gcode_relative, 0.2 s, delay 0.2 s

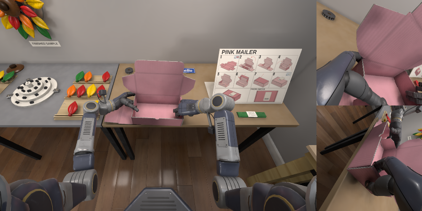R 511 -131 841, 43 -2 -90, 5 100 1, 6, tips 15 48 122, 23 69 125, 6 69 124, -10 43 55, -22 42 51. L 569 103 867, -6 -95 -31, -99 2 12, 96, tips 31 28 115, 22 -109 122, 4 -105 125, -10 -37 59, -22 -37 54. Base. Head 0 52. Camera 106 1 1433, 61 0 -79, 0 -100 0

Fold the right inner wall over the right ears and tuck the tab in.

T1 G91 G1 X0.0 Y0.0 Z0.0 A0.0 B0.0 C0.0 S5.1
T1 M100 (thumb) 0.0 -1.3 0.6
T1 M100 (middle) -0.5 1.1 0.1
T2 G91 G1 X0.0 Y0.0 Z0.0 A0.0 B0.0 C0.0 S95.8
